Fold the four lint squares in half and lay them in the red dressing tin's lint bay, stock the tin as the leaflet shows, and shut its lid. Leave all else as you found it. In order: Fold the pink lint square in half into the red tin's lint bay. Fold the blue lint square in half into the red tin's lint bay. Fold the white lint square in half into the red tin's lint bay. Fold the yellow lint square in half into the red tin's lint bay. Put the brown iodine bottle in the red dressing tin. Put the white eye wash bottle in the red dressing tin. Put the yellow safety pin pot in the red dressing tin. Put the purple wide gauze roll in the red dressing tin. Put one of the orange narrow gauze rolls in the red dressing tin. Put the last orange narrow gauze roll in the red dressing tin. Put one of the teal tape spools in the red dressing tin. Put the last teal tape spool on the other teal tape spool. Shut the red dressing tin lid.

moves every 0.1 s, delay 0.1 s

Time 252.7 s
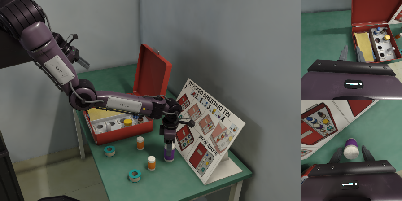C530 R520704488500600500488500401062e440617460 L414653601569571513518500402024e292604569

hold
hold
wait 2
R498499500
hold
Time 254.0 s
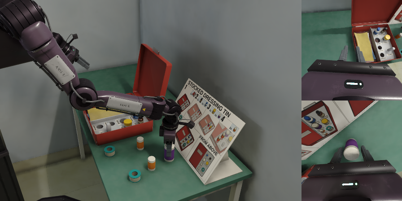C530 R520704488500600500488500401044e439617460 L414653601569571513518500402024e292604569

R499499500500500500490
R499499500500500500490
R499499499500500500490
R499499499500500499490
hold
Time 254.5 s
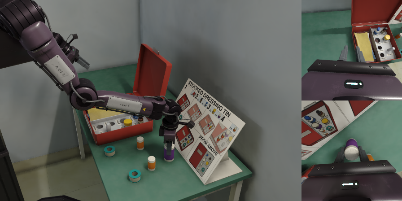C530 R520704488500600500488500401041e439617460 L414653601569571513518500402024e292605569

hold
hold
hold
R500492499
R500484499
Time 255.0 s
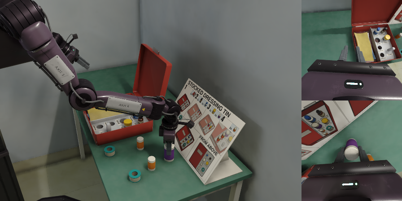C530 R519704488500600500488500401040e439617460 L414653601569571513518500402024e292605569

R499476499
R498470499
R499466500
R498467501
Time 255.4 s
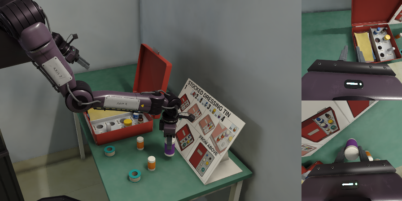C530 R520692488501600500488500401040e434619459 L414653601569571513518500402024e292604569

R494472505500498501500
R489479511500497501500
R484489518500496500500
R480496522500495500500
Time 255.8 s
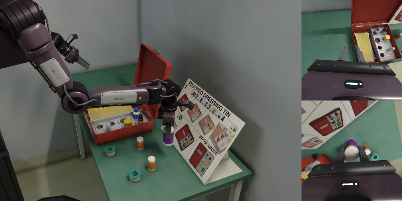C530 R516681492500600500491500400040e430621460 L414653601569571513518500402024e292605569

R479499523500494500500
R479500523500494500500
R479500523500495500500
R479499523501495500500
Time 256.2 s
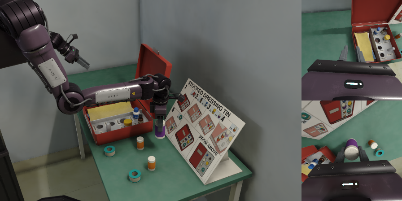C530 R507681503501600500500500400040e426622461 L414653601569571513518500402024e292605569

R478500523501494501500
R478500524500494500500
R479499524500494500500
R479499523500494500500
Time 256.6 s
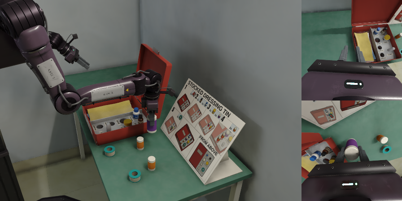C530 R498681514501600500509500400040e422623463 L414653601569571512518500402024e292605569

R478500523500495500500
R478500523501495501500
R479499523501494501500
R479499523500494500500
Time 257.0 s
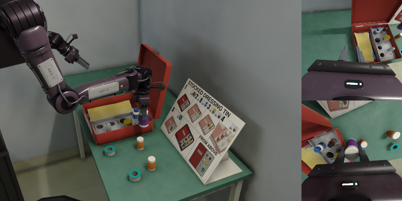C530 R488681524500600500517500402040e420623465 L414653601569571512518500402024e292605569

R479500523500495500500
R479500522500495500500
R479499522501494500500
R479499523501494500500
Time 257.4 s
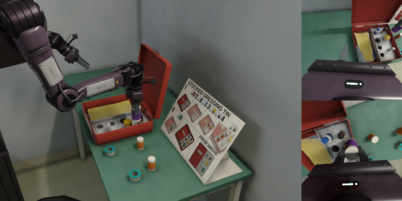C530 R479681535500600500526500403040e419623467 L414653601569571512518500402024e292605569

R479499523500494500500
R480499523500494500500
R480499523501495500500
R480502522501495500500
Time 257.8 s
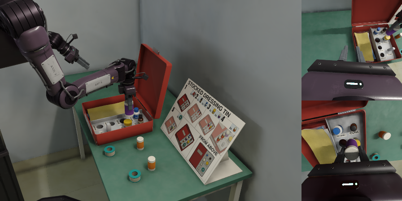C530 R470681546500600500535500406040e419622471 L414653601569571512518500402024e292605569

R484511516500496500500
R490520509500497500500
R496524503
R499522500
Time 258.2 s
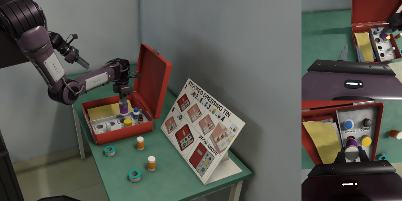C530 R464688553500600500540500408040e420620474 L414653601569571512518500402024e292605569

R500516499
R499511498
R499506498
hold
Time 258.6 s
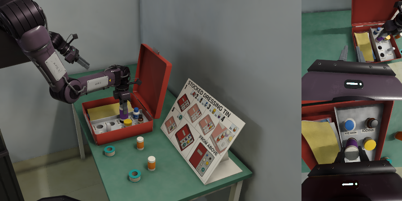C530 R464695553500600500540500408040e420620475 L414653601569571512518500402024e292605569

hold
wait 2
R501499498
hold
hold
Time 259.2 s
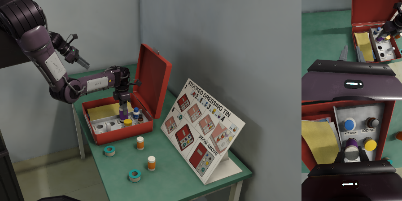C530 R464695553500600500540500408040e421620475 L414653601569571512518500402024e292605569

hold
R500501499
R500502499
R500502499e505498502
R500502499e505498502
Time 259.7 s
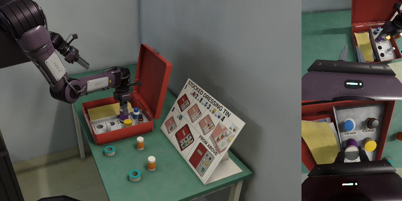C530 R464696553500600500540500408040e421620475 L414653601569571512518500402024e292604569

R500502498e503499502
hold
R500501498
R500501499
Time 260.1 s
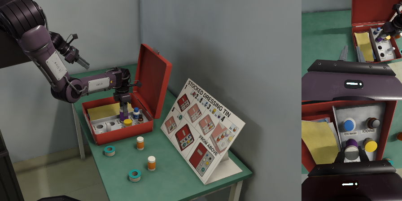C530 R464697553500600500540500408040e422620475 L414653601569571512518500402024e292605569

R500502499
hold
R501502499
hold
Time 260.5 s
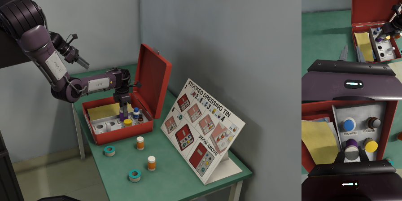C530 R464698553500600500540500408040e422620476 L414653601569571512518500402024e293605569

hold
hold
R500502499
R500505499
R500507499
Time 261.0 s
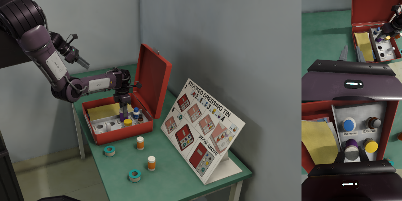C530 R464699553500600500540500408040e422619476 L414653601569571512518500402024e292605569

R501507499
R501506499
R500505499
R500504499
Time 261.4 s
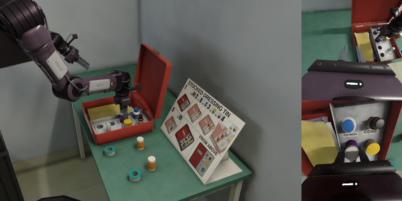C530 R464702553500600500540500408040e423619477 L414653601569571512518500402024e293605569

R500503499
hold
hold
R500500499500500500510
R500500499500500500508
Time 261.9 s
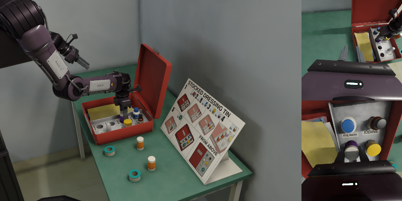C530 R464703553500600500540500408040e423619477 L414653601569571512518500402024e293605569

hold
hold
hold
hold
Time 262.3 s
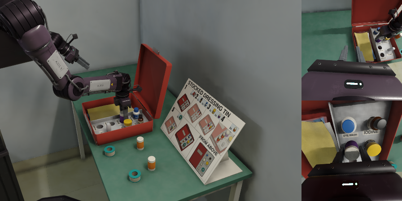C530 R464703553500600500540500408048e423619477 L414653601569571512518500402024e293605569

hold
hold
hold
R500492499
R500484499
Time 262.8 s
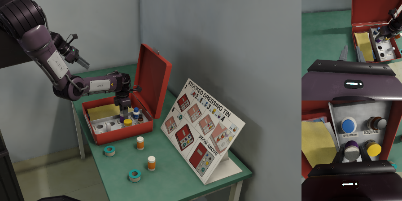C530 R464703553500600500540500408048e423619477 L414653601569571512518500402024e292604569

R500477498
R500472496
R504475490500501500500
R508483483500503500500
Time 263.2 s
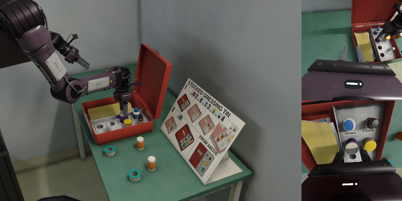C530 R464692552500600500540500408048e420621473 L414653601569571512518500402024e292604569

R511492476500504500500
R513497472500504500500
R514499470500505500500
R513500470500505500500
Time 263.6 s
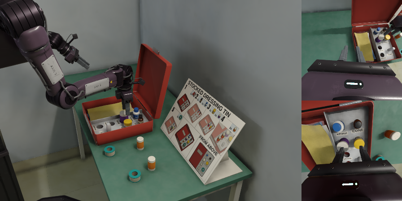C530 R470689542500600500534500406048e418623466 L414653601569571512518500402024e292605569

R513500471500504500500
R514500471500504500500
R514500471500505500500
R513500471500505500500
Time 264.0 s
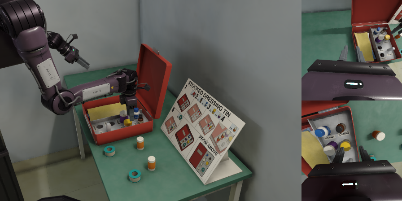C530 R476689529500600500527500404048e415624461 L414653601569571512518500402024e292605569

R513499471500504500500
R513499471500504500500
R514499471500505500500
R513500471499505500500
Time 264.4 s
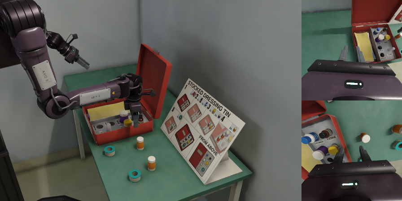C530 R482689517500600501520501402048e413625457 L414653601569571512518500402024e293605569

R512501475499504500500
R509503480500503500500
R505507487
R502509494
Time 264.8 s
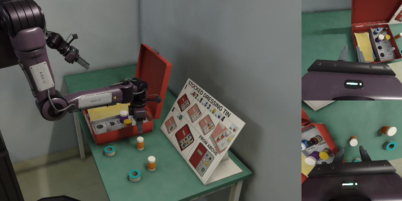C530 R487690507500600500515500401048e413625455 L414653601569571512518500402024e293605569

hold
R500501499
hold
hold
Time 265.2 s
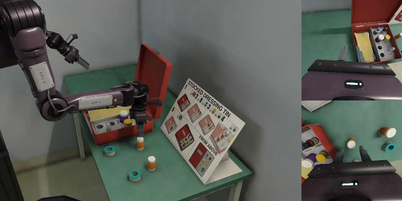C530 R487692506500600500515500401048e413625455 L414653601569571512518500402024e293605569

hold
hold
R499500499
hold
hold
R499499500
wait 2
R500505499
R500511500
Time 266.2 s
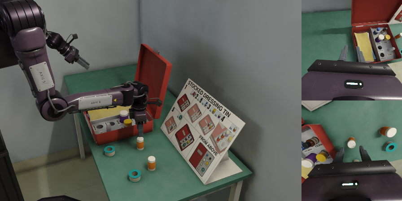C530 R487693506500600500515500401048e413625455 L414653601569571512518500402024e293605569

R500517500
R500522499
R500524498
R500522499
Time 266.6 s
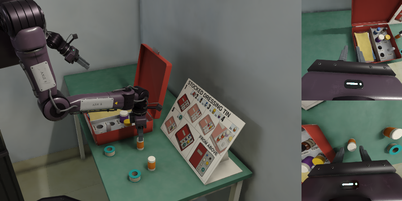C530 R487701507500600500515500401048e416624455 L414653601569571512518500402024e293605569

R500517499
R499510499
R499504499
hold
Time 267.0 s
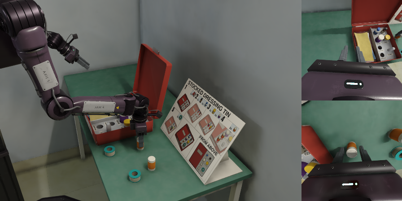C530 R487708507500600500515500401048e417624456 L414653601569571512518500402024e293605569

hold
R500499499500500500460
R500499499500500500460
R500499499500500500460
hold
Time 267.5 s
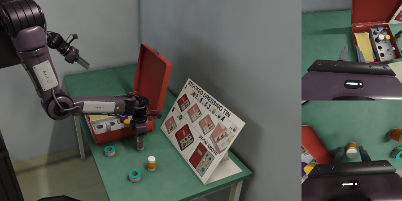C530 R487708507500600500515500401033e418624456 L414653601569571512518500402024e293605569

R500500499500500500467
hold
hold
R499499499
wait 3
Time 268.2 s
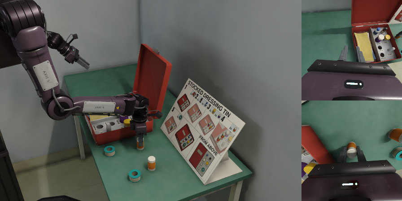C530 R487708506500600500515500401029e418624456 L414653601569571512518500402024e293605569

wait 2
R500492499
R500484499
R499476499
R499470499
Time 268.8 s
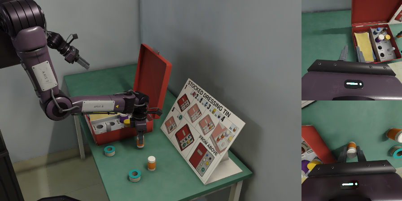C530 R487702507500600500515500401029e415625455 L414653601569571512518500402024e293605569

R500467499
R499467500
R496470503
R492474507500499500500
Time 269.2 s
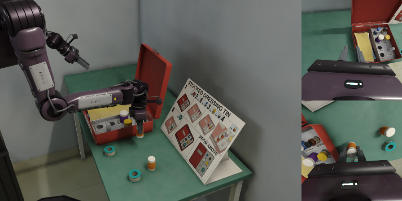C530 R486687507500600500515500401029e412625455 L414653601569571512518500402024e293605569

R485485514500497500500
R479495520500496500500
R477499522500495500500
R477500522500495500500
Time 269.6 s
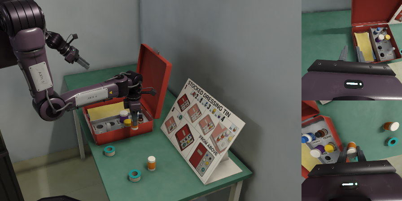C530 R478683516500600500521500402029e410625455 L414653601569571512518500402024e293605569

R477500522501496500500
R477500522501496500500
R477500523500495500500
R477500523500496500500
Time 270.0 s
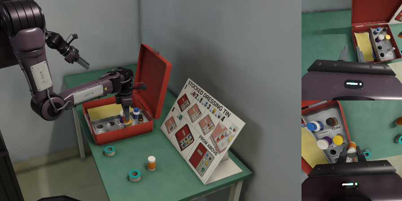C530 R468684526501600500528499404029e410625456 L414653601569571512518500402024e293605569

R477499522501496501500
R477499522501495501500
R477499522500495500500
R478500522500496500500
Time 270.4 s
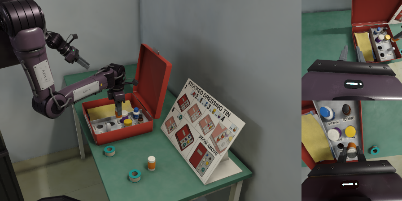C530 R458684537500600500534500406029e410625459 L414653601569571512518500402024e293605569

R478501522500496500500
R479503520501496500500
R485513513501497500500
R492524506
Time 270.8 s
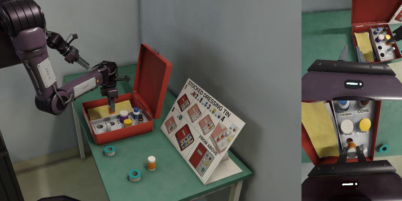C530 R449687546500600500539500408029e412624463 L414653601569571512518500402024e293605569

R497526501
R499523499
R500518499
R500512499e506499503
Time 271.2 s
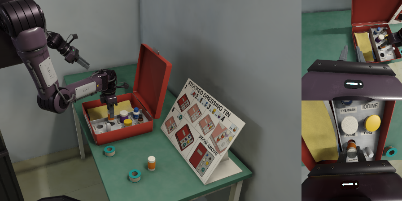C530 R448697546500600500539500408029e413624464 L414653601569571512518500402024e293605569

R500505498
hold
hold
hold
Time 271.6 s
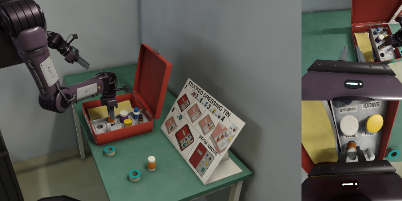C530 R448699546500600500539500408029e414624464 L414653601569571512518500402024e293605569

R500501499
R500503500
R500503499
R500502499
hold
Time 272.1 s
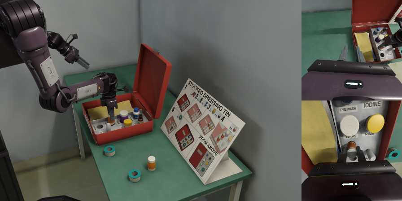C530 R449700546500600500539500408029e414624465 L414653601569571512518500402024e293605569

R499501499
R499502499
R500502498
R500502498
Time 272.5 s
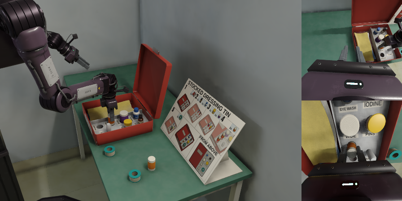C530 R448701546500600500539500408029e414624465 L414653601569571512518500402024e293605569

R500502498
hold
hold
R500502499
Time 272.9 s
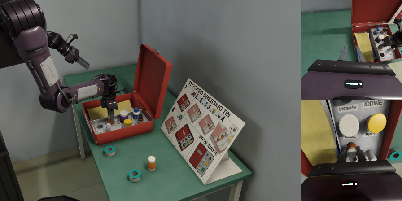C530 R448702546500600500539500408029e414624465 L414653601569571512518500402024e293605569

R500505499
R500507499
R500507499
R499506499
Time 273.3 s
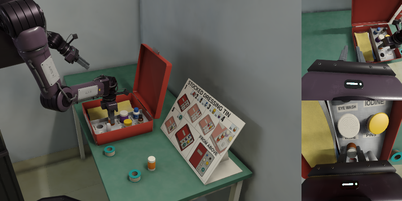C530 R449705546500600500539500408029e415623466 L414653601569571512518500402024e293605569

R499506499
R500504499
R500502499
hold
